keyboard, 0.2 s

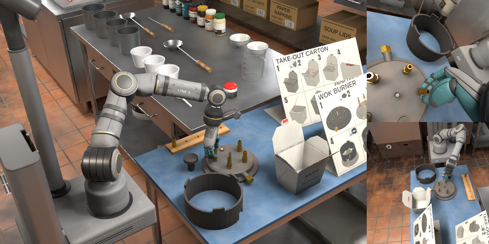R 64 954 1242, 20 94 28, -52 34 -78, 12, tips 9 28 104, 20 51 105, 5 54 105. Base. Camera 1906, -3 55 83, 100 5 0

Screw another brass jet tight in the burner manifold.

> z4 thumb 0 -2 0 index 0 2 0 middle 0 2 0
